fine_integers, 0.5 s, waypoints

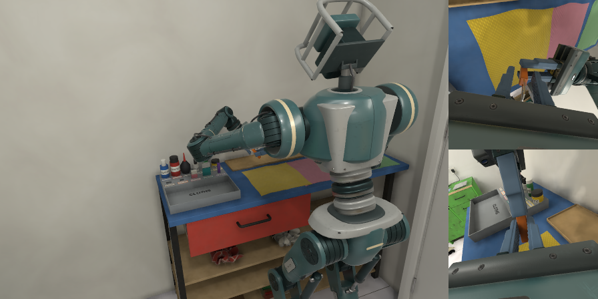R 467 101 123, 34 90 -27, 93 -36 0, 15. L 476 120 146, -20 -53 -82, -30 -77 57, 32. Base. Camera -745 644 685, 88 -28 -37, -33 -94 -6
46725,10073,12339,-17074,-11703,-12926,1517,47562,12005,14601,24976,-4700,-1411,3162,0,0,0

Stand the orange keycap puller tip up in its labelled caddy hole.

46724,10076,12346,-17073,-11704,-12927,1177,47549,11984,14614,24968,-4672,-1413,2106,15,-1,2
